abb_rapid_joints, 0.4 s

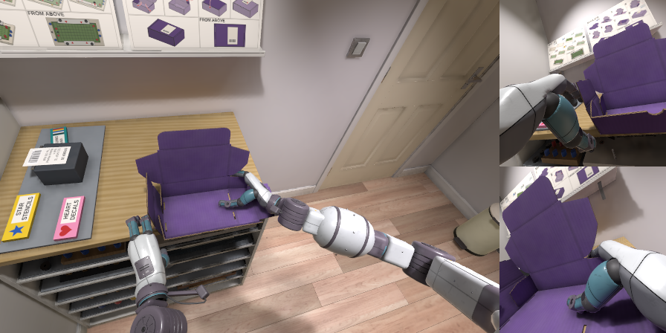R joints 50 37 -46 107 -7 -28 110, 777 -29 904, 45 77 -46, 89 -34 30, 73, tips 31 14 153, 30 105 154, 6 110 155. L joints 28 47 -22 128 -14 -45 75, 689 231 946, 68 -21 -70, -73 -18 -65, 86, tips 21 -5 153, 30 -112 155, 6 -111 154. Torso joints 468. Base. Camera 330 243 1630, 52 -42 -74, -50 -86 14
T_ROB_R: MoveAbsJ [49.7,36.6,-45.6,106.9,-7.2,-28.3,110.0], vmax, fine, tool0;
T_ROB_R: g_MoveTo 72.7;
T_ROB_R: Set_thumb [31.2,14.2,153.2];
T_ROB_R: Set_index [30.3,105.1,154.2];
T_ROB_R: Set_middle [5.8,109.7,154.6];
T_ROB_L: MoveAbsJ [27.6,46.6,-22.0,127.8,-14.2,-45.0,74.5], vmax, fine, tool0;
T_ROB_L: g_MoveTo 86.2;
T_ROB_L: Set_thumb [21.1,-4.8,153.3];
T_ROB_L: Set_index [30.0,-111.7,154.8];
T_ROB_L: Set_middle [5.8,-111.0,154.2];
Set_torso [467.6];
Set_base [0.0,0.0,0.0];

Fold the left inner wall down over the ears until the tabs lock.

T_ROB_R: MoveAbsJ [49.0,35.9,-45.3,105.9,-8.4,-27.3,110.2], vmax, fine, tool0;
T_ROB_R: g_MoveTo 76.6;
T_ROB_R: Set_thumb [21.1,10.0,153.1];
T_ROB_R: Set_index [30.2,104.8,154.3];
T_ROB_R: Set_middle [5.8,109.5,154.7];
T_ROB_L: MoveAbsJ [37.0,45.2,-30.5,131.8,-14.7,-62.1,60.7], vmax, fine, tool0;
T_ROB_L: g_MoveTo 86.1;
T_ROB_L: Set_thumb [21.2,-4.9,153.3];
T_ROB_L: Set_index [30.2,-111.7,154.7];
T_ROB_L: Set_middle [5.8,-111.1,154.3];
Set_base [0.0,0.1,0.0];
